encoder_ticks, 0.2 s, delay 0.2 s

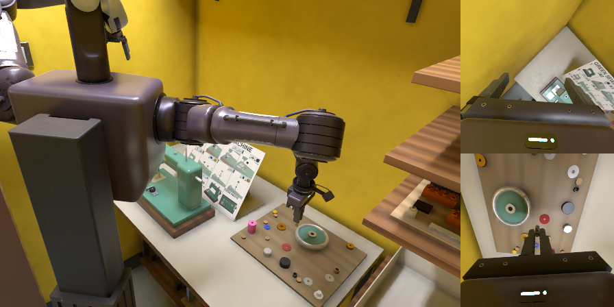R joints 68 118 -98 113 -57 -3 -153, 219 -554 149, 6 -4 -100, -84 55 -7, 9. L joints 147 27 -129 79 -74 34 137, 601 213 554, 39 -1 -92, 0 -100 0, 110. Torso joints 809. Base. Camera -601 -372 822, 87 7 -48, 11 -99 6
2826,3391,931,3331,1396,2014,304,9,3721,2354,579,2951,1209,2432,3604,110,809,0,0,2048

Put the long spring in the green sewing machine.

2826,3319,994,3463,1358,1943,313,0,3721,2353,579,2949,1208,2433,3603,110,808,0,0,2048
